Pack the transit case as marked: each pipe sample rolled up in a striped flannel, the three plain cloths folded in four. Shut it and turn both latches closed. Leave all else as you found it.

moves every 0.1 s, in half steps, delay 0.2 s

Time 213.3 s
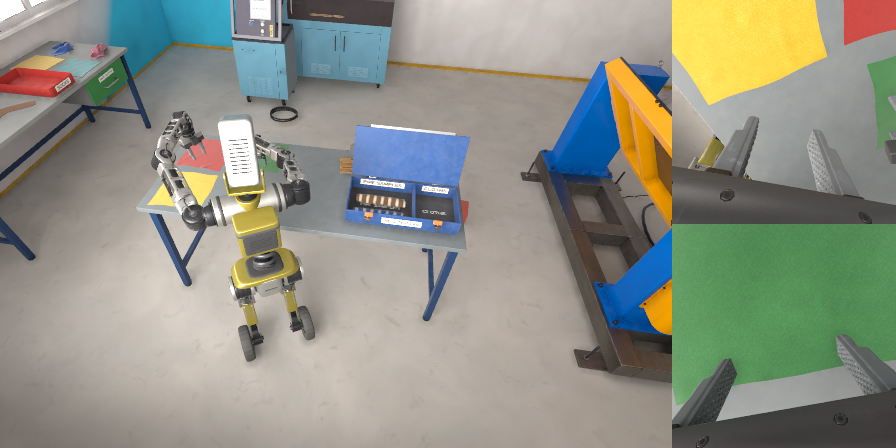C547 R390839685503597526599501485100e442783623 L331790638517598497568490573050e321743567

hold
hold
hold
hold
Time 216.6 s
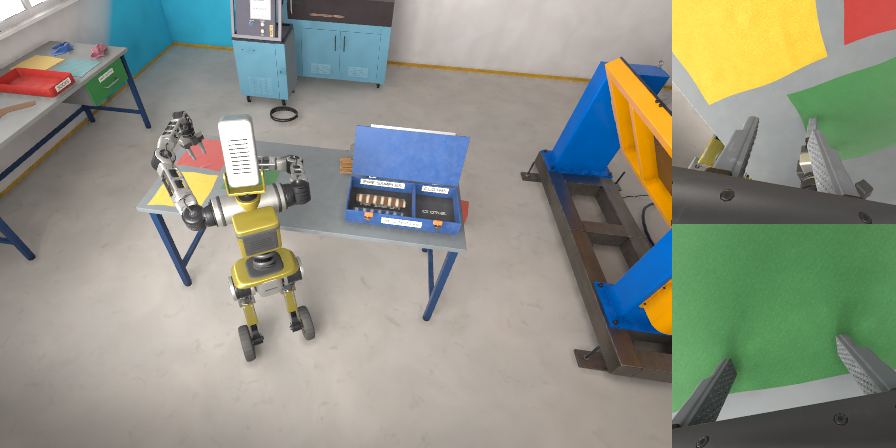C547 R383842636504596527599500486100e452791623 L331790638517598497568490573050e321743567

R496520452
R496518452
R495518456
R495518462
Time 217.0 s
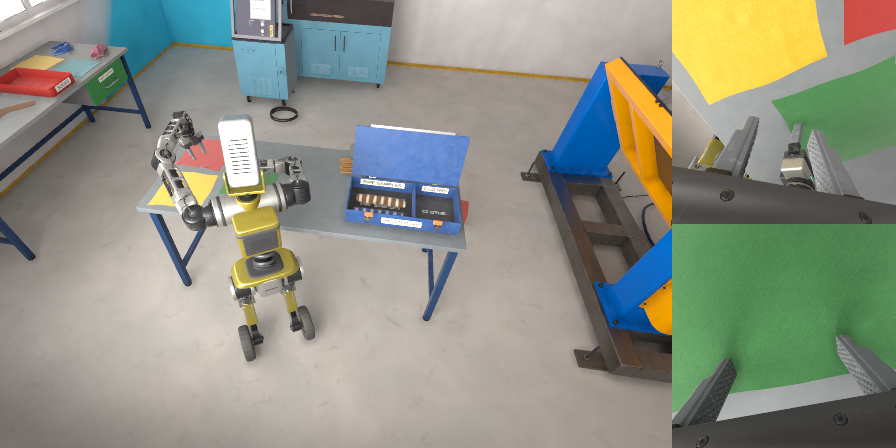C547 R381842627504596527599500486100e450793622 L331790638517598497568490573050e321743567

R497518469
R498516477
R500514484
hold
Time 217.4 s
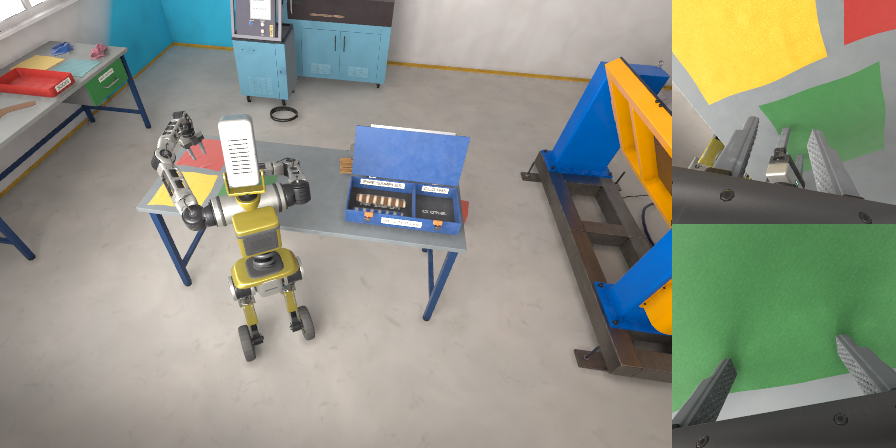C547 R380842620504596527599500486100e448794622 L331790638517598497568490573050e321743567

hold
hold
R502492494494496500500e505486507 L508514509500494503500
R505472491493490499495e505464512 L516528516499486507500
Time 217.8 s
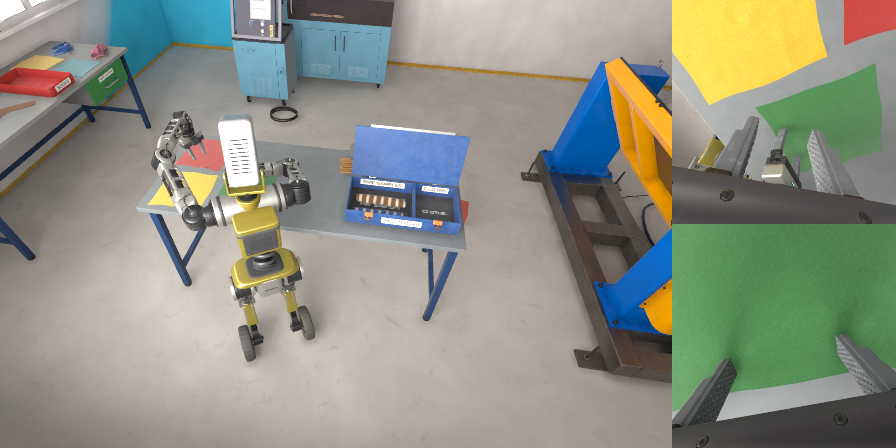C547 R380842619504596526599500486100e448794622 L331790638517598497568490573050e321743567

R510462498493480499500e515464513 L520534517498484509500
R514468502491470498495 L520530514501484508497
R520476507490466497500 L520532514501484508500
R524480512491466495495 L518532513501484508500
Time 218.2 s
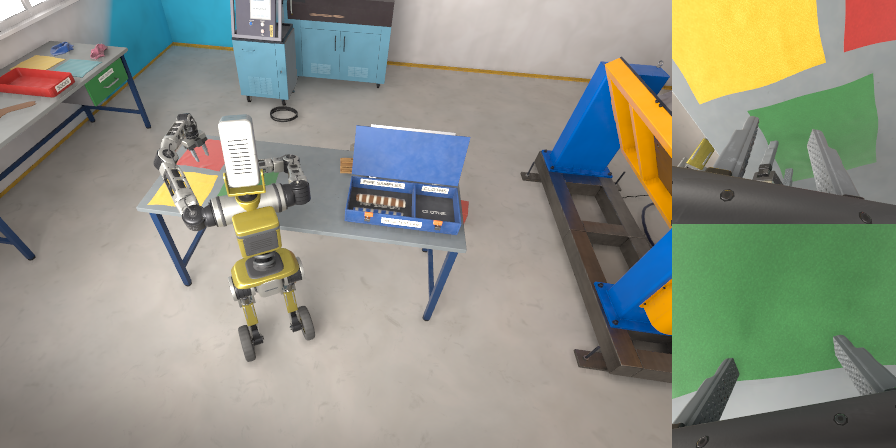C547 R382836617502598522600499497090e451788624 L334796641513599498561494579048e324744570

R528484516491466495500 L520532514499486507500
R531486519491466495495 L520532514499484507500
R533488520493466496500 L519532511501484508500
R533490520493466496495 L521532510501486508497
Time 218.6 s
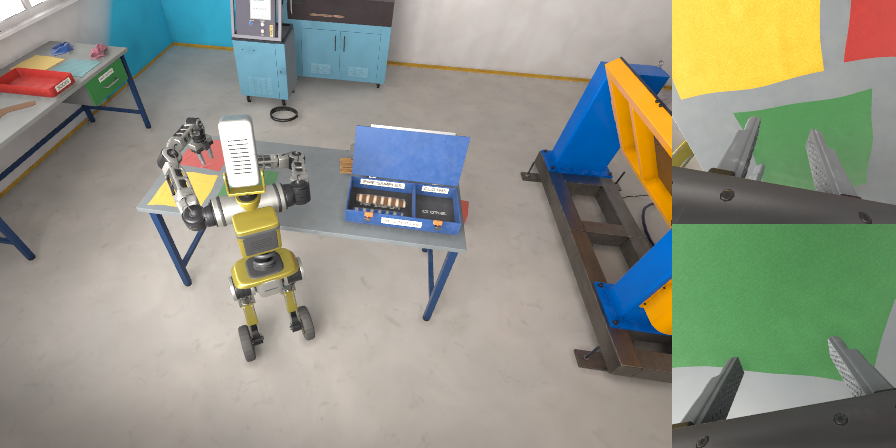C547 R388832620500599515597496524080e459785626 L338803644507600499551497586047e327746573

R531494519491466495500 L519532508499484507500
R529498519491466495495 L521532510500484506500
R527500520494466498500 L523530509500486503500
R527500523496466499495 L528530508500488500500
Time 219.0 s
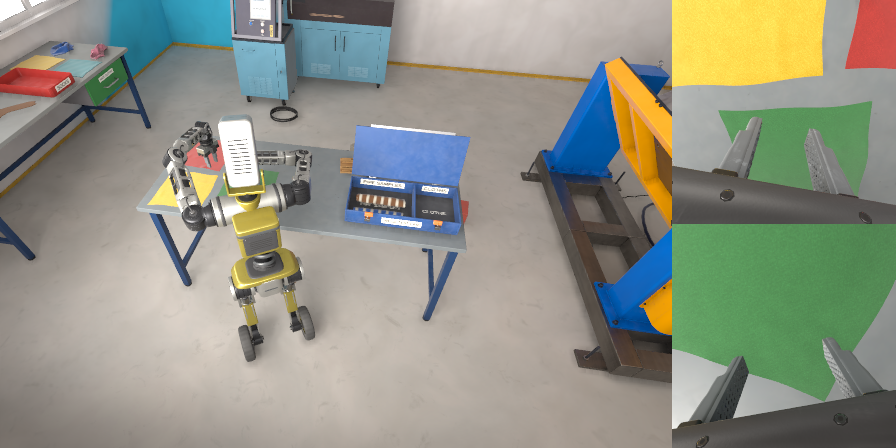C547 R395830625500600509587495549070e467783626 L343810646501600499540500591044e331748575

R529502527496466499500 L529532506500490500500
R529502527496466499495 L529532506500490500500
R529504527498464499500 L530530505500488500500
R531504529498464499495 L530530505500488500497
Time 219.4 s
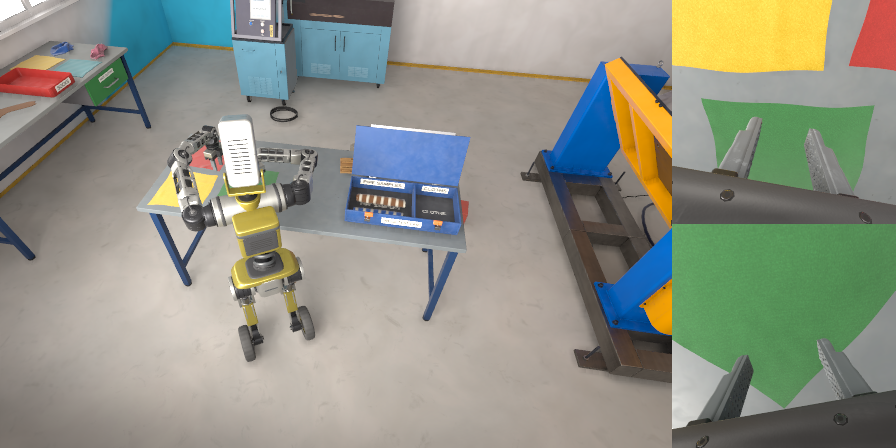C547 R401830630500600505571497570060e474782626 L349817648500600500532500595044e335751578

R531506529497466500500 L527530505500488500500
R528506526497466500495 L526532504500488500500
R523508522496464499500 L521534502500488500500
R520508520496464499495 L514534502500488500500e503524505
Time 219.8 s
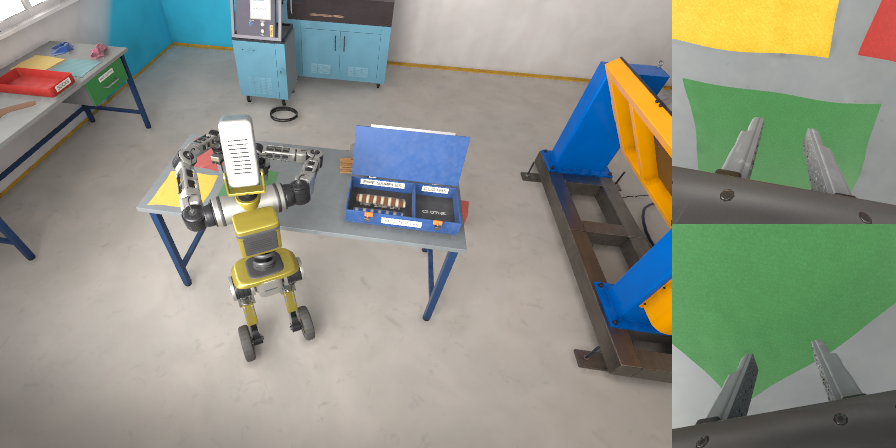C547 R408831636499600503550498587050e480782625 L355824649500600499523501597041e338755580

R516510516498464499500 L507534501500492500500
R512512510498466499495 L503534500502494501500
R508518506498476499500 L502538501
R503528503498486499500 L500540500
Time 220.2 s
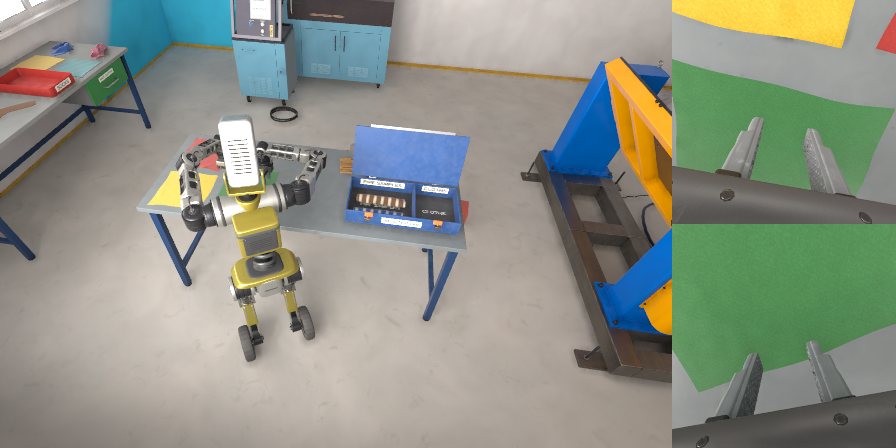C547 R412833640499600501524500597040e483782624 L358831649500600500516500599041e339759582

R500544500498492499500 L500540500
R498554499 L500538500
R500538500 L500524500
L500508500
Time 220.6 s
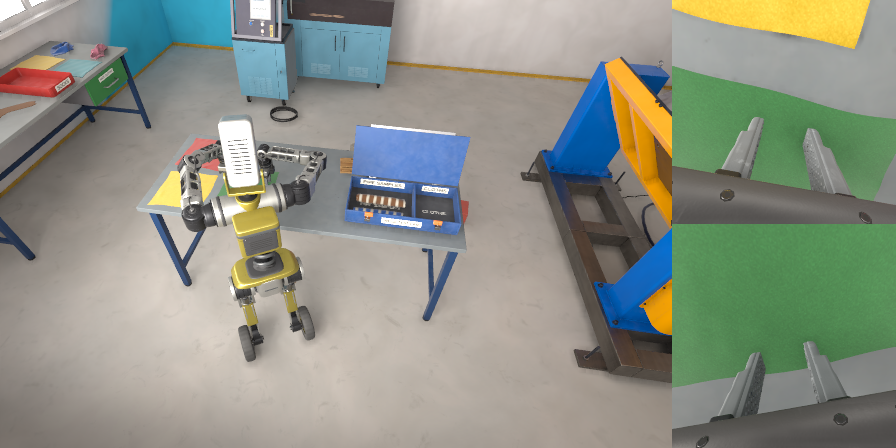C547 R412841641500600499514501599040e482786624 L358840649500600500515500599041e340764583

R501512498
hold
hold
hold
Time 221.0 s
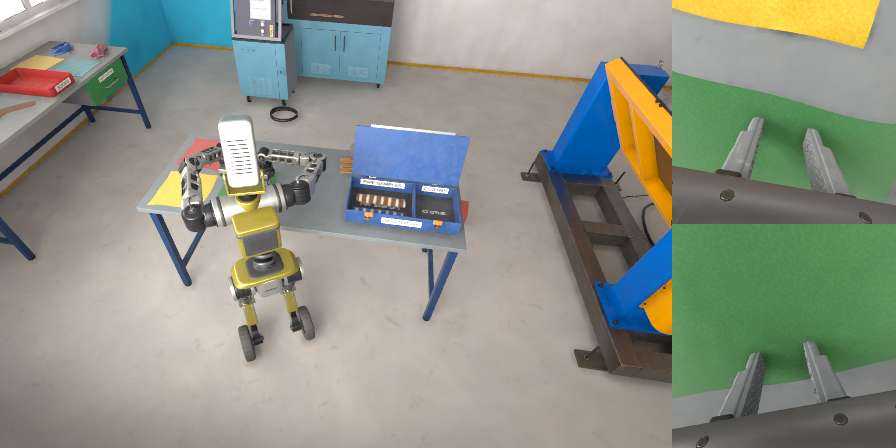C547 R412843641500600500514500599040e482786624 L358842649500600500515500599041e340765583

R501510498
R501508498 L499504502
R501506498
R501504498 L502504501
L502504501
L500504500
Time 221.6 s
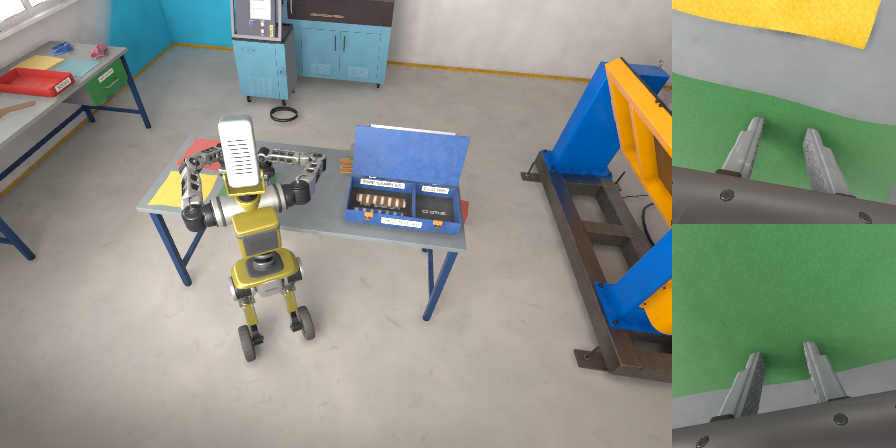C547 R412843641500600500514500599040e482786624 L358842649500600500515500599041e340765583

L500504500498500499497
hold
R501504498499502502497 L500506500500500500497
hold
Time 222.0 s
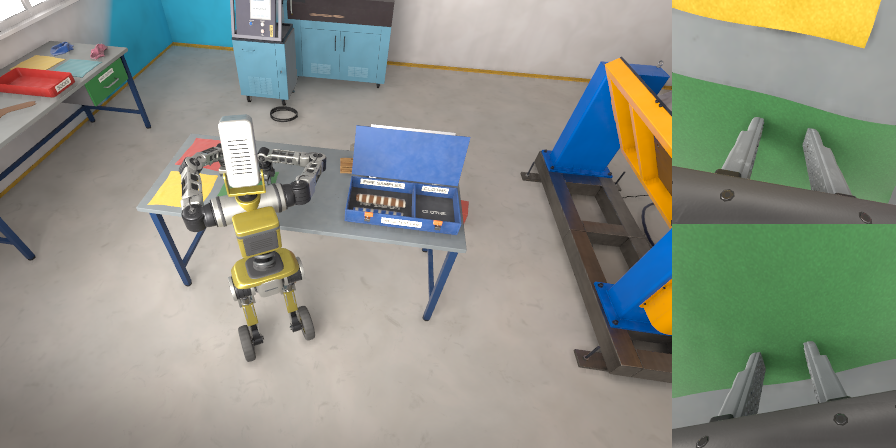C547 R412843641500600500514500599040e482786624 L358843649500600500515500599038e340766583

R501504498498500499497 L498506499500500500497
hold
R501504498497500500497
hold
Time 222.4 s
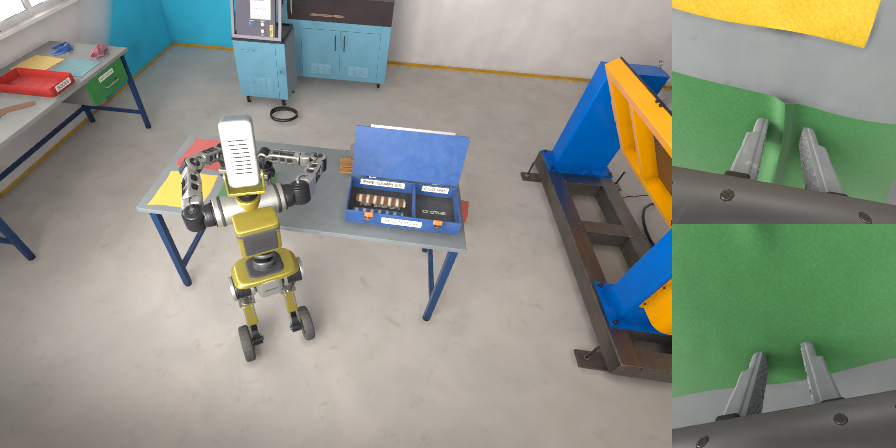C547 R412843641500600500514500599035e482786624 L358843649500600500515500599032e340766583

R501504498500500500500
L500508500
R500506500498500499497 L500508500500500500497
hold
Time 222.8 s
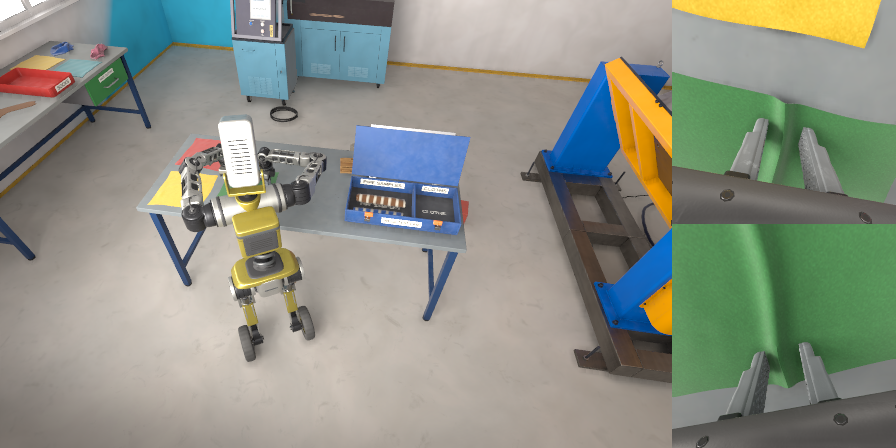C547 R412843641499600500514500599032e483786623 L358843649500600500515500599032e340766583

R501506498499502502497 L500506500500500500497
hold
R501506498498500499500
L500508500
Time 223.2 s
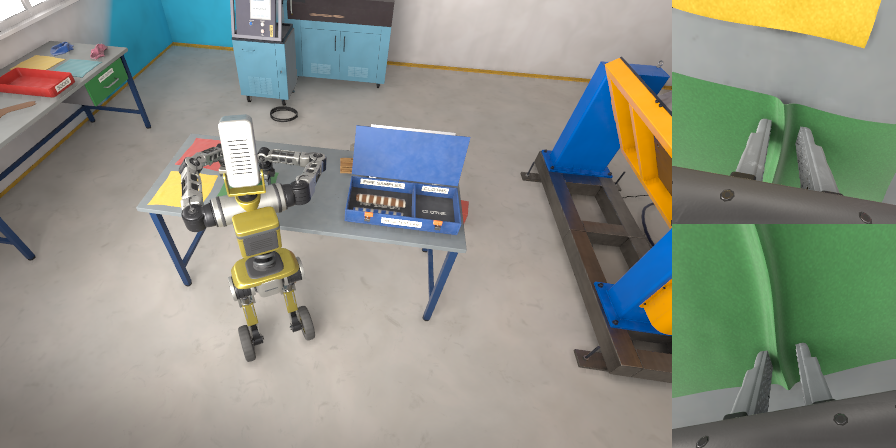C547 R412842641499600500515500599026e483786623 L358843649500600500515500599026e340766583

R501504498498500499497 L500508500498500499497
hold
R500506500499500502497 L500508500500500500497
hold
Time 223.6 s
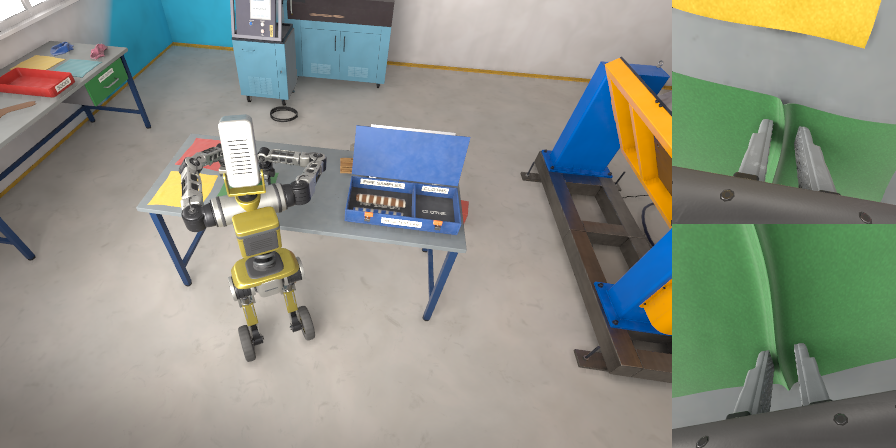C547 R412843641500600500514500599023e482786623 L358843649500600500515500599023e340766583

L500506500500500500497
R501504498
L500508500
hold
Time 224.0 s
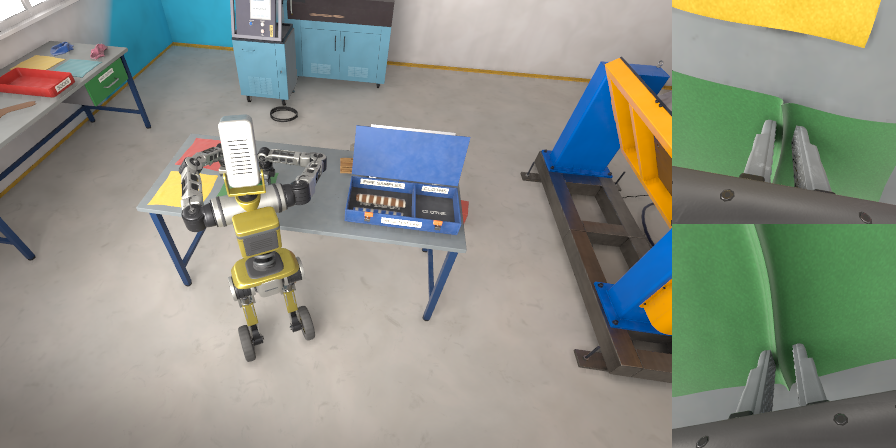C547 R412842641499600500514500599020e483786623 L358843649500600500515500599018e340766583

R500506500498500499497 L498508499500500500497
hold
R501506498498502499497 L500508500498500499497
hold
hold
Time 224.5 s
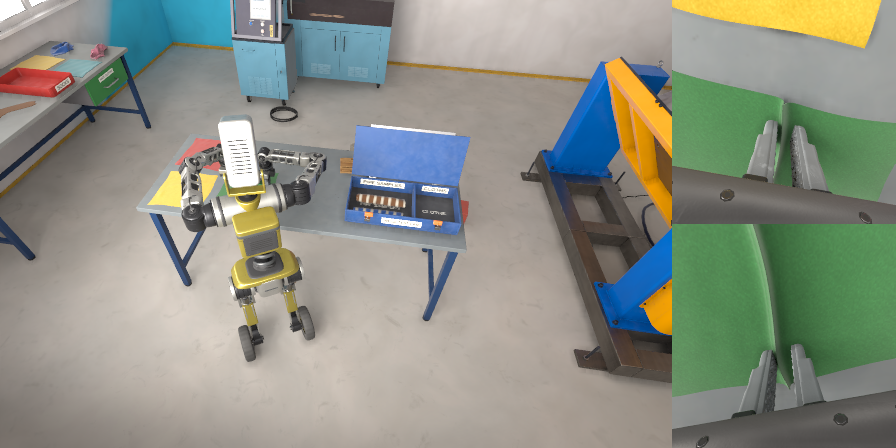C547 R412843641499600500514500599014e482786623 L358843649500600500514500599012e340766583

hold
hold
hold
hold
L500506500
hold
hold
L500508500
hold
hold
hold
hold
hold
L500506500
hold
L500508500
hold
hold
hold
L500506500
hold
L500508500
hold
hold
hold
hold
L500506500
hold
R501508498 L500508500
hold
R501506498
hold
hold
L500506500
hold
hold
L500508500
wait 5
L500506500
hold
L500508500
R501506498500500500497 L500508500500500500497
hold
R501506498497500500497 L500506500500500500497
hold
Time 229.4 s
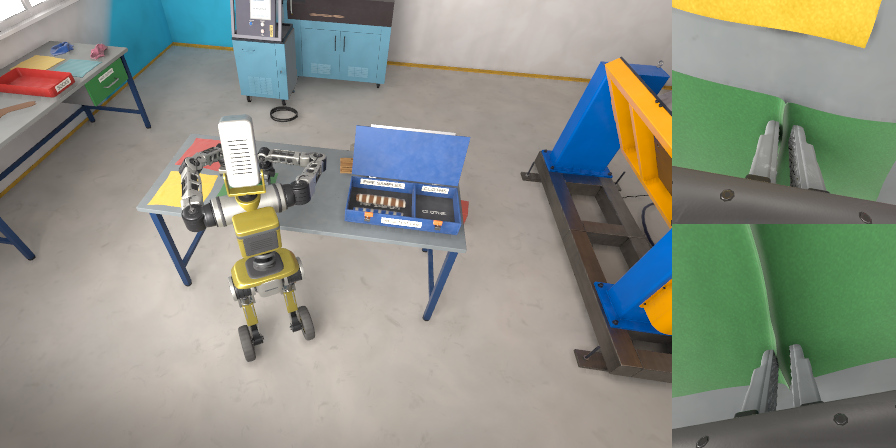C547 R412843641499600500515500599011e483786623 L358843649500600500514500599008e340766583

L500508500500500500506
hold
hold
hold
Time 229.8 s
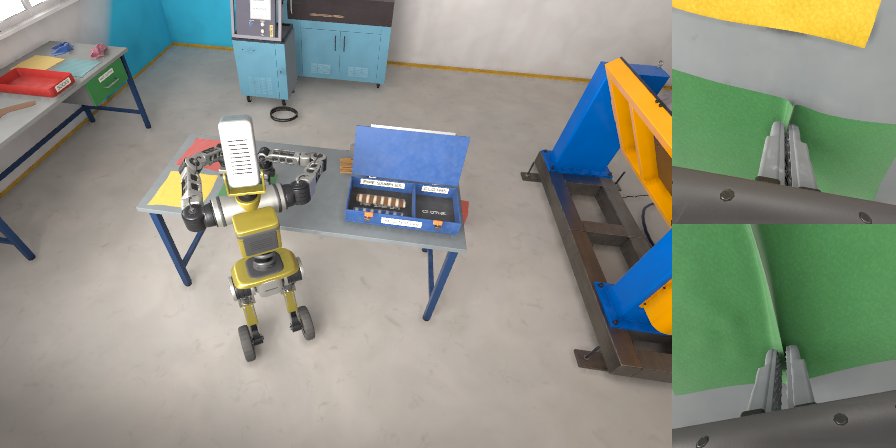C547 R412843641499600499514501599007e483786623 L358843649500600501514499599006e340766583

R500506500500500500497 L498508499498500499497
hold
hold
L500506500
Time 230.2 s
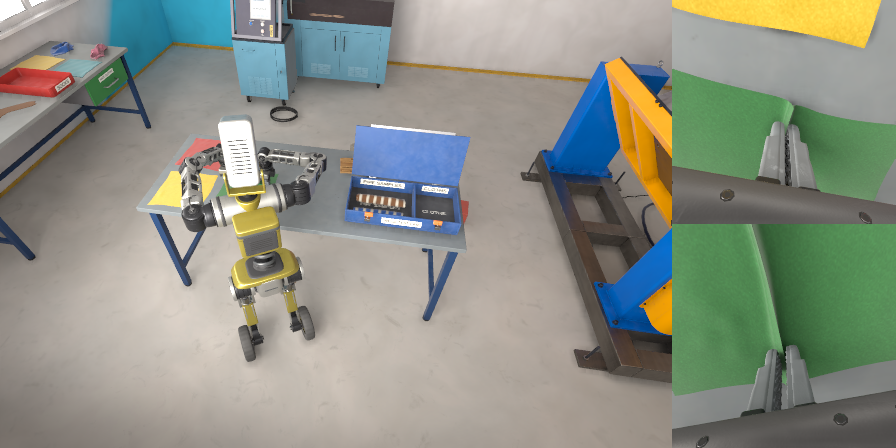C547 R412843641499600500514500599007e483786623 L358843649500600500514500599002e340766583

hold
R501506498498500499507
R501506498498500499497
hold
hold
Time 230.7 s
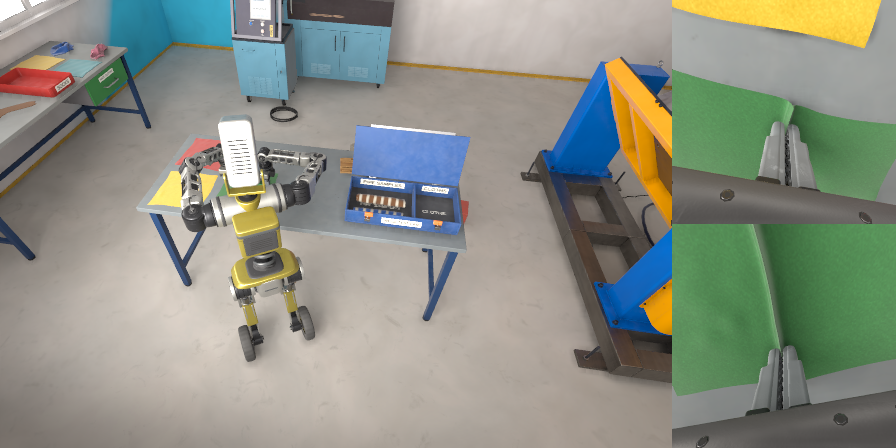C547 R412843641500600500514501599004e482786623 L358843649500600500514500599002e340766583

R500506500500502500507
hold
hold
hold
